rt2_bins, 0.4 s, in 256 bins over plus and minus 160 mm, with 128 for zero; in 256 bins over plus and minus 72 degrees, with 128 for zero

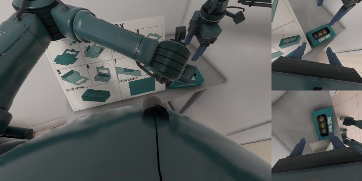R 515 -167 962, 9 2 -100, -97 -24 -10, 80. L 393 -97 950, 58 -30 -75, -44 -90 1, 70. Base. Head 7 57. Camera 99 8 1260, 54 7 -84, 12 -99 0

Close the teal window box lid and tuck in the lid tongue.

1 128 128 128 128 128 128 69 128 128 128 128 128 128 94 128 128 128 128 128
